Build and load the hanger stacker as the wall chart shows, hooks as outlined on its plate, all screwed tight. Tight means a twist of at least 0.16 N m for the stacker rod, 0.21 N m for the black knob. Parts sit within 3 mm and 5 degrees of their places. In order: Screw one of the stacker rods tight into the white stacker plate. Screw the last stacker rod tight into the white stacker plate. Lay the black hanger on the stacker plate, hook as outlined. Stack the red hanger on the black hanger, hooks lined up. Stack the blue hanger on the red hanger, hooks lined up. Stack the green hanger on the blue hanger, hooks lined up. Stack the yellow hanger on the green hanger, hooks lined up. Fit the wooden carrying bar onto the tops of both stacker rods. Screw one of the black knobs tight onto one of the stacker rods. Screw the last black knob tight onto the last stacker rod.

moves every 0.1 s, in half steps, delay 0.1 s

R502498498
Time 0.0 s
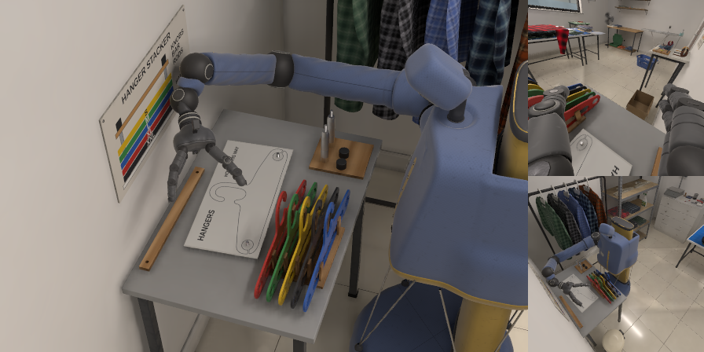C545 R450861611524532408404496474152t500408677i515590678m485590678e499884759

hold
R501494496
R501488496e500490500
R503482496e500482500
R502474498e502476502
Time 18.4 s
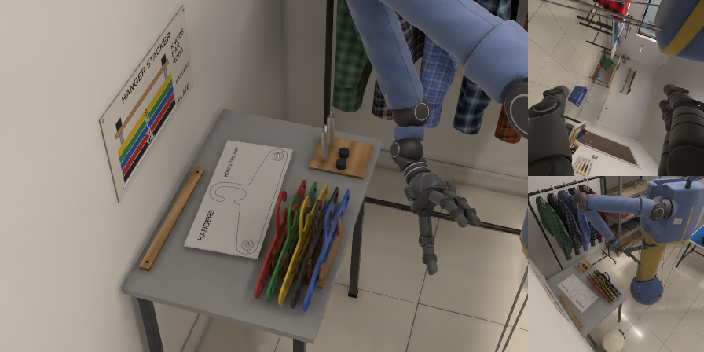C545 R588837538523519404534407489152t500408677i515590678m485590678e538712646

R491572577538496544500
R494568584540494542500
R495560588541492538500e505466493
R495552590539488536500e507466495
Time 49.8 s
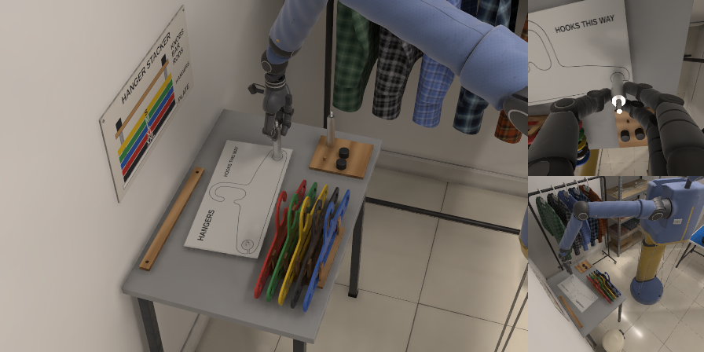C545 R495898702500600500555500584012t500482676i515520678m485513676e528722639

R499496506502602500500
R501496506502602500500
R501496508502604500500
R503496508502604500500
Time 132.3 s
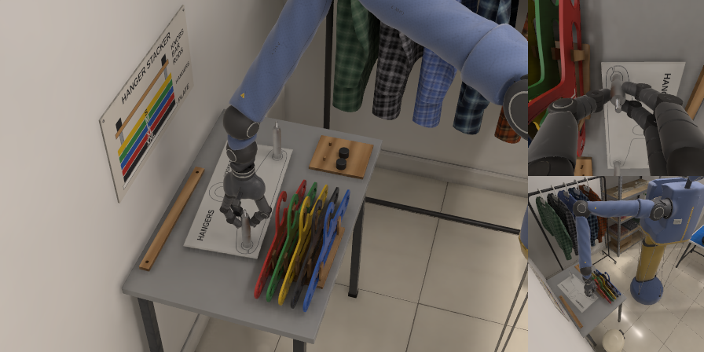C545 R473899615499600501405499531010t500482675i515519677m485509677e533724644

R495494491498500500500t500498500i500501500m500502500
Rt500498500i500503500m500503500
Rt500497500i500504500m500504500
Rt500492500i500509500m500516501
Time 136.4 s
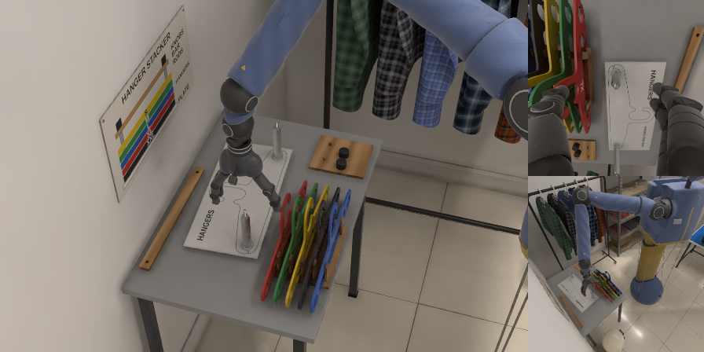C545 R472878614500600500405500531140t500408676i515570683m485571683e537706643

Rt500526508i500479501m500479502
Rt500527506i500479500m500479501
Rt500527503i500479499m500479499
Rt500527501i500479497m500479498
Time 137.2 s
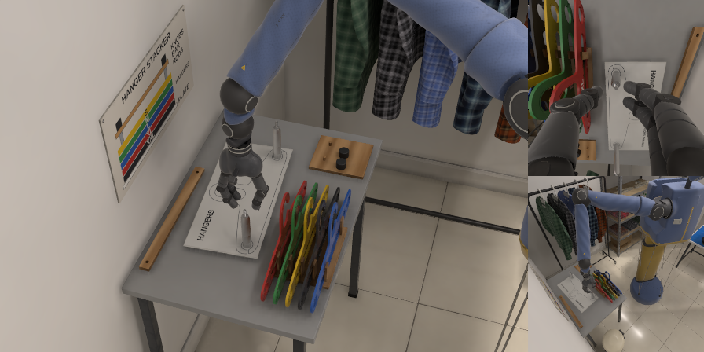C545 R472878614500600500405500531030t500468684i515520681m485522682e537706643

R510488501505502519500t500511495m500494497
R518480503507504533500t500509495
R542458506503504545500i500499500
R565436512495502548500
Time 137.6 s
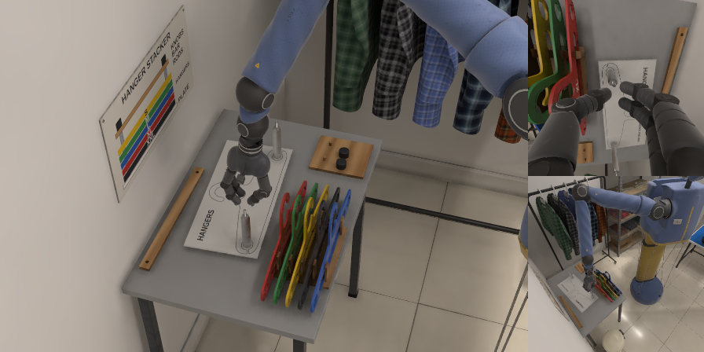C545 R474875615483599504407483533011t500482678i515515678m485515679e540700644

R589424513485496532500
R602426509480492511500
R608444494483492491500
R615462476489494476500
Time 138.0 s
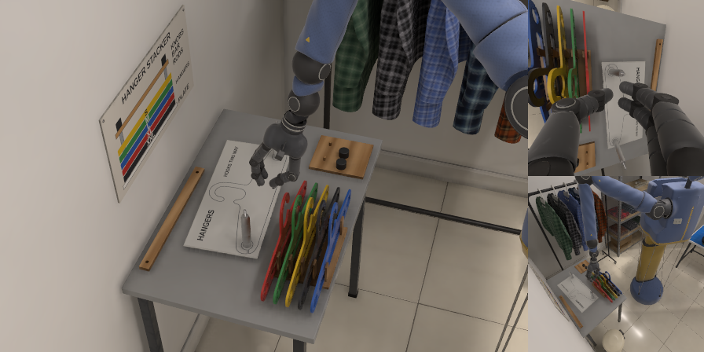C545 R492861617466594494410470532009t500484677i515515678m485515678e554679644

R609490457501500466500
R601510446510502461500e456500469
R576528451511502463500
R548536463510502473500
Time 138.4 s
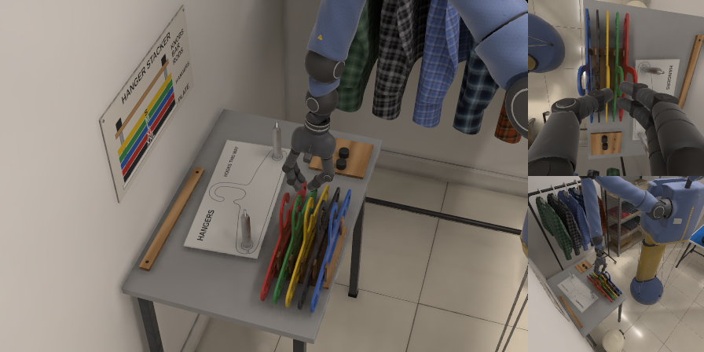C545 R515860608489599496406491532009t500484677i515514678m485515678e554671639

R527538480507502483500
R516536490
R508520497
R506504499
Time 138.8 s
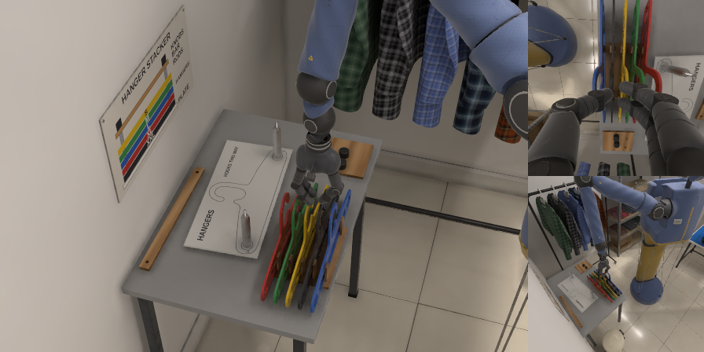C545 R520869605499600500406499533009t500484677i515514678m485515678e546680638

hold
hold
hold
hold
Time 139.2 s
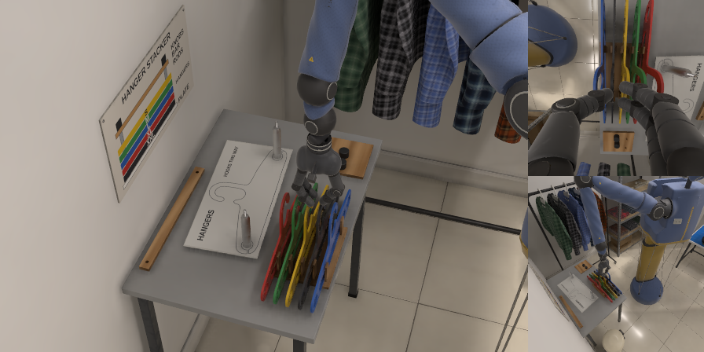C545 R520869605499600500406499533009t500484677i515514678m485515678e545681638

hold
hold
R502498500
hold
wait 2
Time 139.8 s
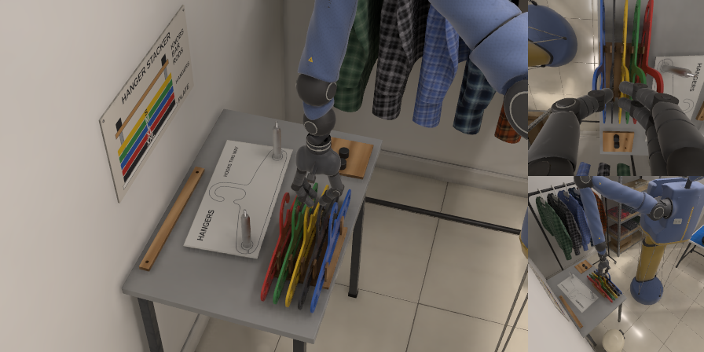C545 R520869605499600500406499533009t500484677i515514678m485515678e545681638

R512500504500496498500
R518502505498494498500
R516500502
R510498501500498500500
hold
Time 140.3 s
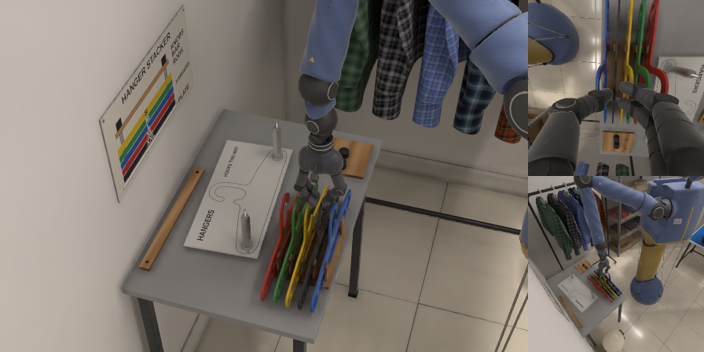C545 R522870606500600500405500530009t500484677i515514678m485515678e545681638

hold
hold
R502500500
R504504499
R504508499
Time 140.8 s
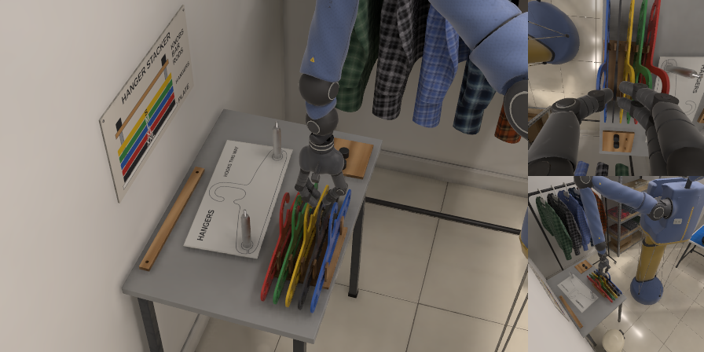C545 R522870606500600500405500530009t500484677i515514678m485515678e545681638

R504508501
R504508501
R504508501500498502500
R504508499
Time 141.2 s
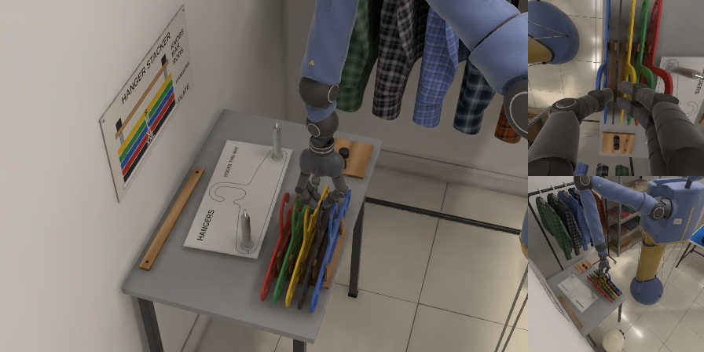C545 R523872606500600500405501530009t500484677i515514678m485515678e544683639

R504508499
R504510499
R502510500
R502508500
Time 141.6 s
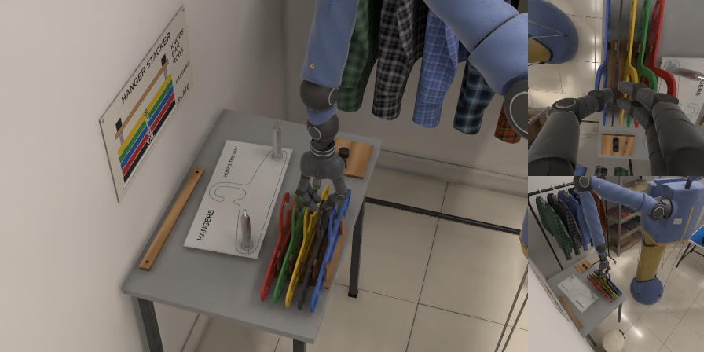C545 R523875606500600500404500529009t500484677i515514678m485515678e543686640

hold
R502496498i500502500m500503500
Ri500503501m500505501
Rm500506501
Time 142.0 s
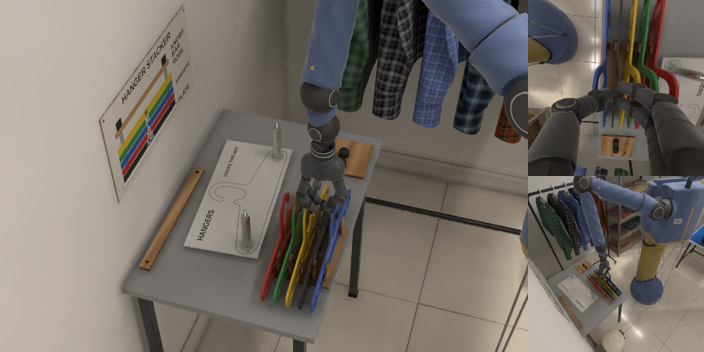C545 R523875606500600500404500529007t500484677i515514678m485513678e543686640

Ri500502500
Rm500505502
hold
Rt500517493i500484493m500498501
Rt500519492m500482492
Rt500518491i500484492
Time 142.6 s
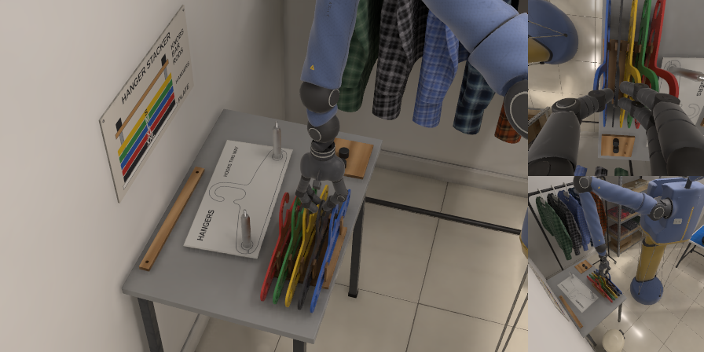C545 R523875606500600500404500529004t500488675i515513677m485515678e543686640

Rt500523488i500482491m500484492
hold
hold
hold
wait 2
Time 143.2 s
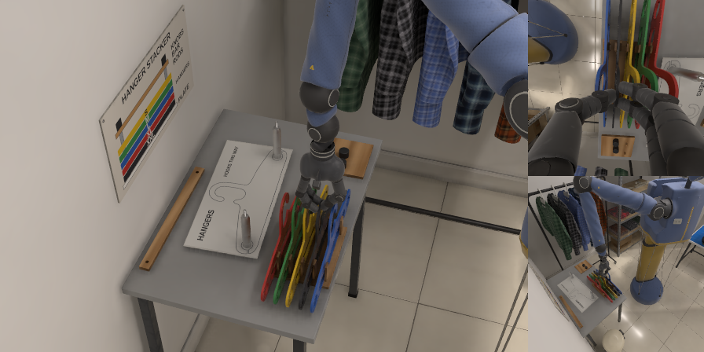C545 R523875606500600500404500529000t500491675i515512676m485512677e543686640

hold
R502480498
R502460498
R504444501
R506436503
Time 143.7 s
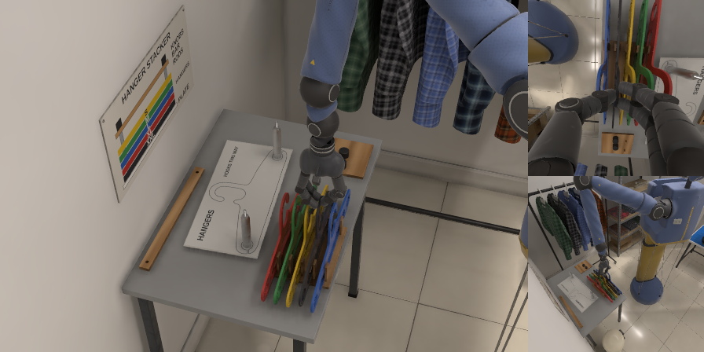C545 R522870606500600500404500529000t500491675i515512676m485513677e545683639

R510422518
R515414539
R526428573
R534450598
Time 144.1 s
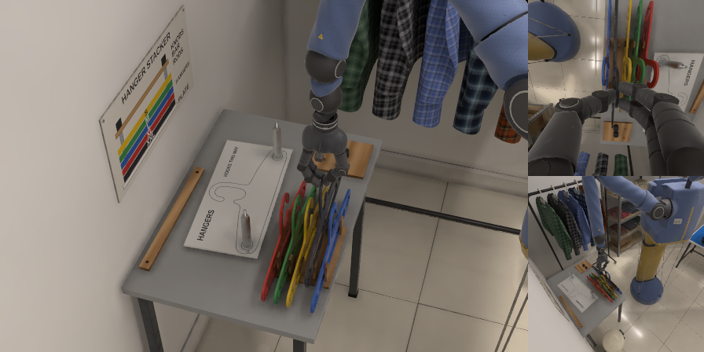C545 R524854611499600500404499529000t500491674i515512676m485513677e554667635

R538468615
R539478617
R539482617
R542482615502500498500
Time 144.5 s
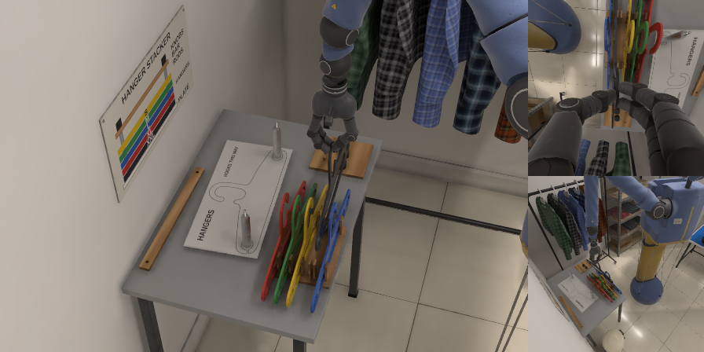C545 R532848636500600499404500529000t500491674i515512676m485513677e564656635

R542482613e513498506
R540482615e513502510
R538480613e514506514
R535478606500506500500e514510516
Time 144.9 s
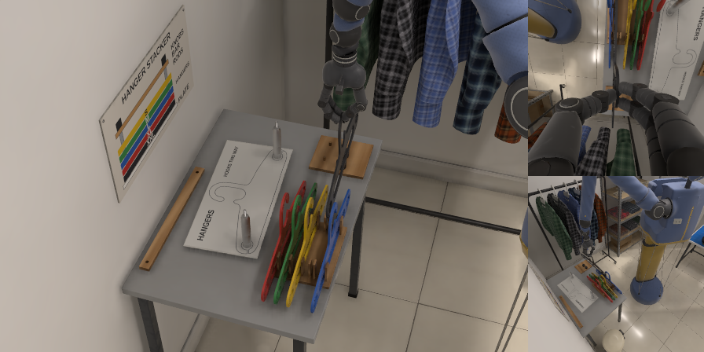C545 R540845661500600500404500529000t500491674i515512676m485513677e570654636

R519486578499528496500
R492496541497548492500
R444500508498546498500
R403496488503530508500
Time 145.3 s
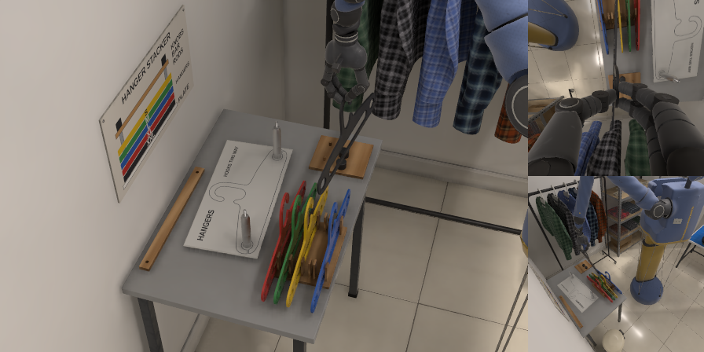C545 R541843675503600497414504550000t500491674i515512676m485513677e574655639

R386490477507508519500
R383488473508488525500e491516509
R385490473510476530500e490522511
R382494477509470534500e491530519
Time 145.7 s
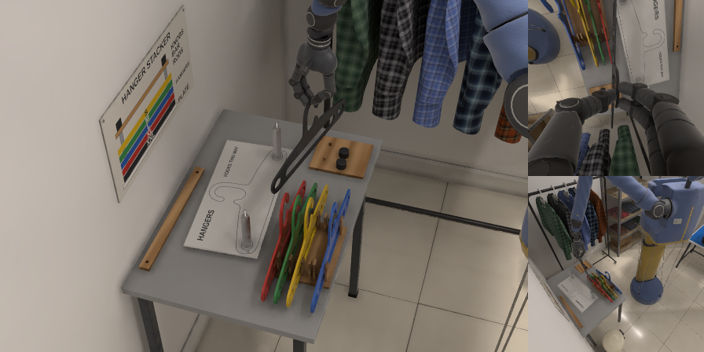C545 R516842671489599501415490552000t500491674i515512676m485513677e574658641

R386502481511466536500e490542527
R387514485513462538500e485554534
R392536490512460540500e476578541
R405556498512462540500e467600548
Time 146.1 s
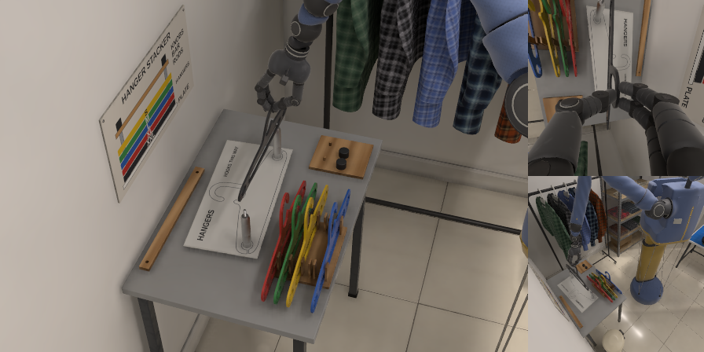C545 R491844668464593502411465528000t500492674i515514677m485513677e572664645

R436584509515470535500e457616546
R473604520514482526500e450624539
R503612523512492518500i500483492m500483492e449622531
R519606523510498514500e448614521
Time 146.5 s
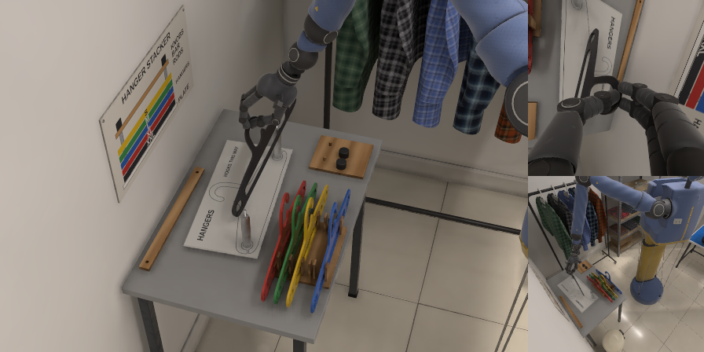C545 R478863671445584501417446508000t500495673i515513677m485513677e564684653

R518586515t500517491
R512564504506500503500i500480491
R504534499
Rt500518489i500479491m500483492
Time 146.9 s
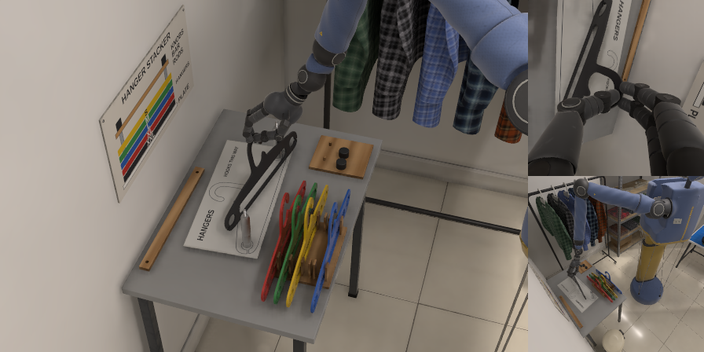C545 R480877674441580504420441507000t500495673i515516676m485514678e557700656

R505518495
hold
hold
hold
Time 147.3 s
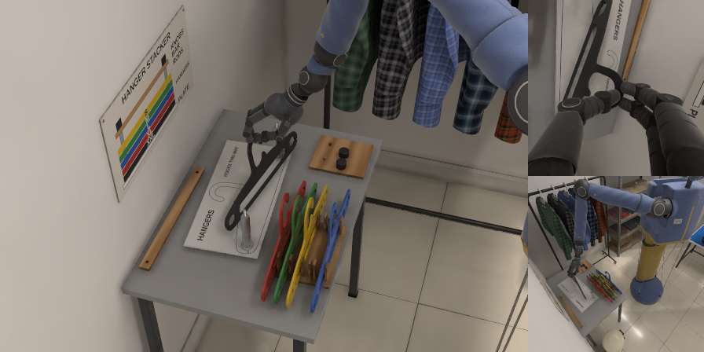C545 R480877674440580504420440507000t500496673i515516676m485515678e556702656

R505508495500506488500
R507500493497512481500
R507498493495514477500
R509498491496514475500
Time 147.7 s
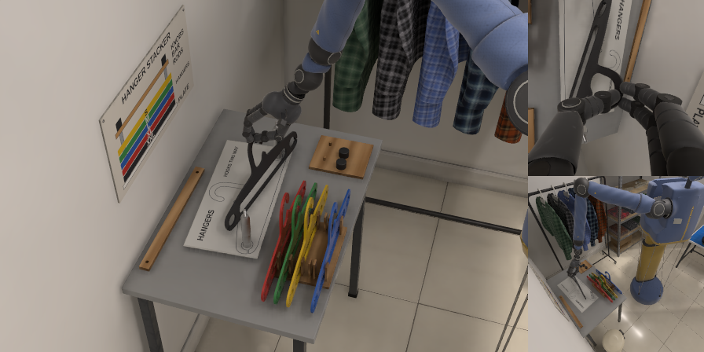C545 R481877674446584505417446513000t500495673i515515676m485514677e557699655

R509500491496514473500
R511500492496514473500
R511500492496514473500
R509502493496514473500
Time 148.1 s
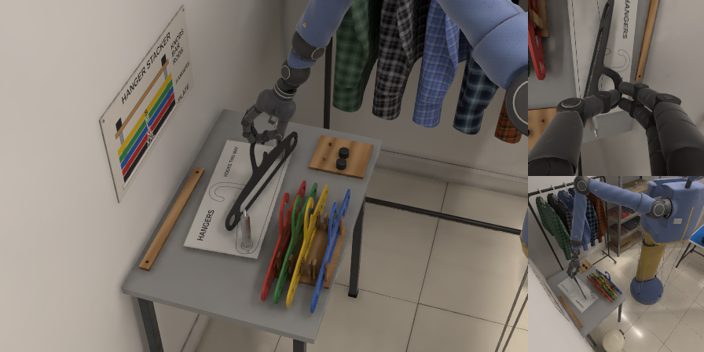C545 R482876672461592506411461525000t500495673i515513675m485514677e558695654

R509502495496514473500
R509504493496514473500
R511504494496514473500
R511504494494514473500
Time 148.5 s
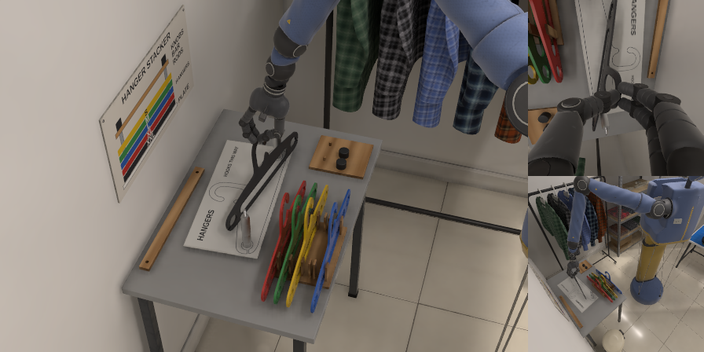C545 R483875672477597505409477535000t500495673i515512674m485514677e556694653

R511506494494514473500
R511506496496514473500
R509500495497512477500
R508494497499508482500
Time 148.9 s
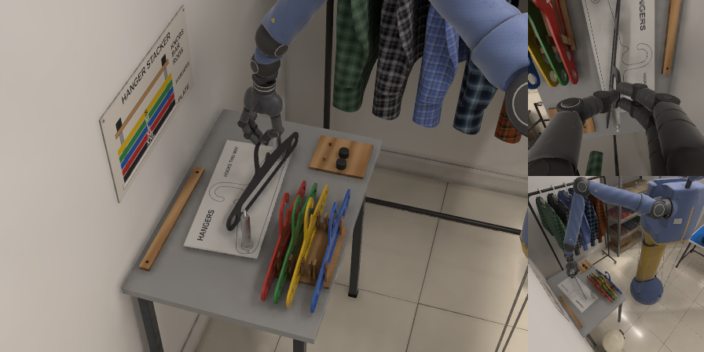C545 R484875670494600501411494545000t500493674i515511674m485514677e553697652

R508486497500504488500
R508476497
R506470499
R505474497t500514492m500486494
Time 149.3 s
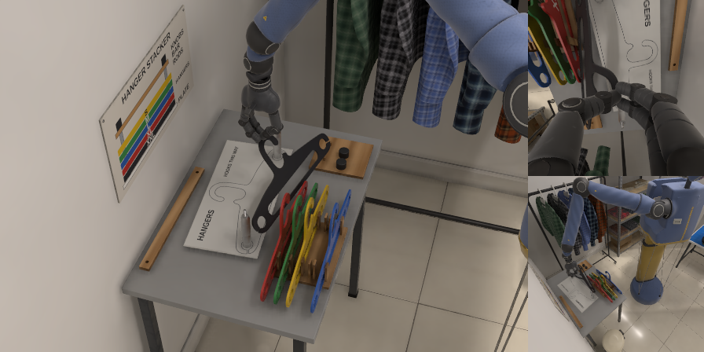C545 R485872671500600501412500548000t500499671i515508675m485510676e552696651

R502484498t500512493m500487493
R502492500t500514491m500488494
R502496500498500500500
R502498500m500489495
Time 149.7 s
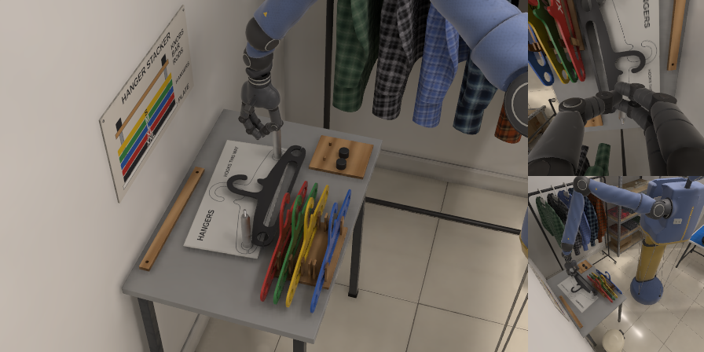C545 R485869670500600501412500548000t500499671i515507674m485508675e553694651

hold
hold
R470492500500492500500t500506495i500496497m500498498
R435488501500484500500t500478498i500528492m500528491
